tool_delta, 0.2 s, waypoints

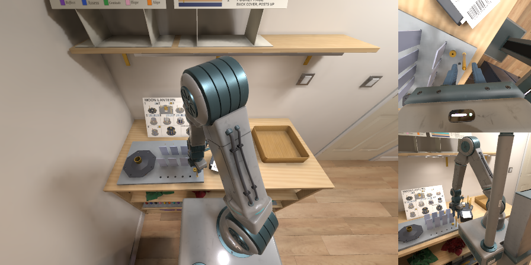R -10 679 336, 0 100 0, 53 0 -85, 34. Base. Head -1 49. Camera 811, 0 75 66, 100 0 0

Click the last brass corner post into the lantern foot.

R501500523500500500500 B500500501 E500500
